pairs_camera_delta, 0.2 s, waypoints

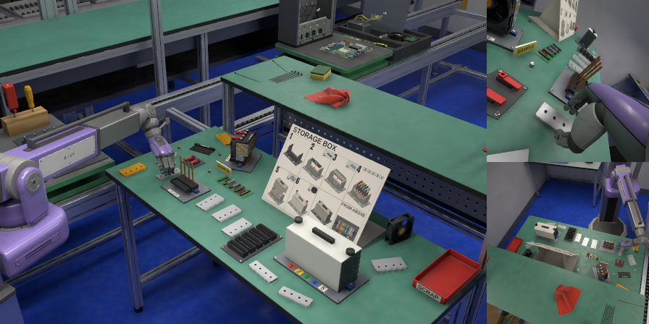R -298 23 2150, 1 86 51, 62 39 -68, 39, tips 15 20 122, 21 74 123, 4 75 123, -12 75 120, -28 77 107. Base. Camera 1165, 0 -86 -52

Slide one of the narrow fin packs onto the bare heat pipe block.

position x=+2 y=+13 z=+8 rotation rx=+0.0 ry=-0.2 rz=-0.2 grip=+1 thumb thumb_x=+0 thumb_y=+0 thumb_z=+0 index index_x=+0 index_y=+0 index_z=+0 middle middle_x=+0 middle_y=+0 middle_z=+0 ring ring_x=+0 ring_y=+0 ring_z=+0 little little_x=+0 little_y=+0 little_z=+0
